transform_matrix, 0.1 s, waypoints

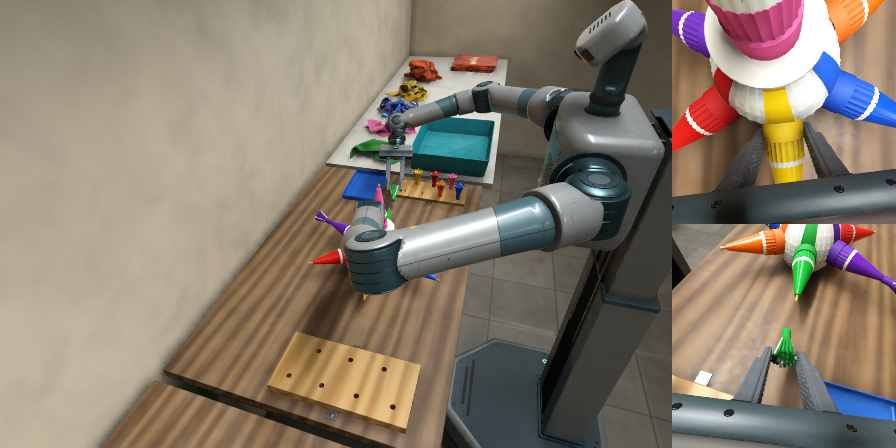R 585 -348 83, -13 66 -74, 98 18 -2, 37. L 543 105 66, 4 -26 -97, -99 -13 -1, 56. Base. Camera 284 1013 930, 31 -75 -59, -94 -34 -5
right matrix: -0.119 0.984 -0.130 0.585 0.733 0.176 0.657 -0.348 0.670 -0.017 -0.742 0.083; gripper: 0.037
left matrix: 0.127 -0.991 0.041 0.543 -0.958 -0.133 -0.256 0.105 0.259 -0.006 -0.966 0.066; gripper: 0.056
base: 0.000 0.000 0.000

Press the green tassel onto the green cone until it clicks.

right matrix: -0.094 0.986 -0.141 0.604 0.556 0.169 0.814 -0.324 0.826 -0.002 -0.564 0.074; gripper: 0.034
left matrix: 0.186 -0.981 0.047 0.540 -0.948 -0.192 -0.253 0.106 0.257 0.003 -0.966 0.067; gripper: 0.049
